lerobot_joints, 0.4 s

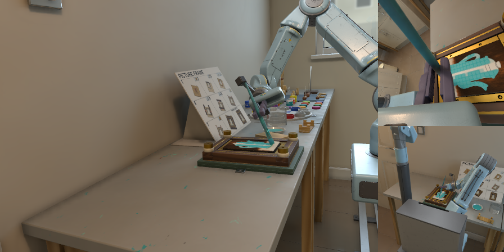R joints 32 39 44 126 49 60 41, 438 194 133, -13 94 -32, 92 0 -39, 9. Torso joints 398. Base. Camera 204 1108 304, 44 -87 -20, -90 -44 -7
{"j1.pos": 31.7, "j2.pos": 39.1, "j3.pos": 43.9, "j4.pos": 125.9, "j5.pos": 49.0, "j6.pos": 60.4, "j7.pos": 40.7, "grip.pos": 13, "t1.pos": 397.8, "forward.pos": 0.0, "left.pos": 0.0, "turn_left.pos": 0.0}

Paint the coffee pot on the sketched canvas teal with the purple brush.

{"j1.pos": 28.5, "j2.pos": 42.1, "j3.pos": 41.2, "j4.pos": 116.6, "j5.pos": 43.9, "j6.pos": 62.9, "j7.pos": 45.6, "grip.pos": 0, "t1.pos": 397.5, "forward.pos": 0.0, "left.pos": 0.0, "turn_left.pos": 0.0}
